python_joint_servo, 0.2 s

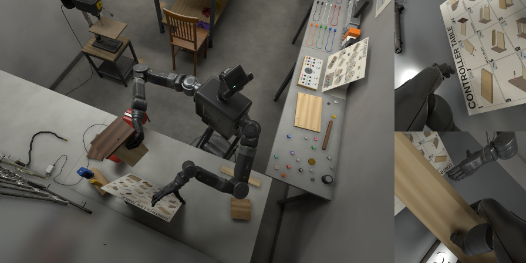R joints 84 71 -66 123 65 -28 -64, 517 -203 428, 100 2 -2, -3 99 -16, 8, tips 20 40 124, 25 64 125, 5 61 124, -12 57 121, -28 60 109. L joints 63 26 -53 108 13 -84 -13, 588 133 280, 65 55 -53, -66 75 -4, 96, tips 15 30 112, 21 -124 112, 4 -124 113, -13 -125 109, -29 -121 89. Torso joints 375. Base. Camera 545 297 1380, -30 -27 -91, -65 76 -1
right.servo_j([1.469, 1.237, -1.145, 2.154, 1.126, -0.483, -1.110])
right.gripper.move(0.008)
right.move_thumb(0.020, 0.040, 0.124)
right.move_index(0.025, 0.064, 0.125)
right.move_middle(0.005, 0.061, 0.124)
right.move_ring(-0.012, 0.057, 0.121)
right.move_little(-0.028, 0.060, 0.109)
left.servo_j([1.091, 0.461, -0.919, 1.891, 0.220, -1.465, -0.222])
left.gripper.move(0.096)
left.move_thumb(0.015, 0.030, 0.112)
left.move_index(0.021, -0.124, 0.112)
left.move_middle(0.004, -0.124, 0.113)
left.move_ring(-0.013, -0.125, 0.109)
left.move_little(-0.029, -0.121, 0.089)
torso.move(0.375)
base.move(0.000, 0.000, 0.000)

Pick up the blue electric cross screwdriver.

right.servo_j([1.467, 1.253, -1.138, 2.163, 1.086, -0.485, -1.117])
right.gripper.move(0.000)
right.move_thumb(0.019, 0.081, 0.098)
right.move_index(0.020, 0.039, 0.115)
right.move_middle(0.005, 0.050, 0.119)
right.move_ring(-0.012, 0.054, 0.120)
right.move_little(-0.028, 0.059, 0.109)
left.servo_j([1.090, 0.462, -0.918, 1.892, 0.220, -1.463, -0.222])
left.move_index(0.021, -0.123, 0.112)
left.move_ring(-0.012, -0.125, 0.109)
left.move_little(-0.029, -0.121, 0.088)
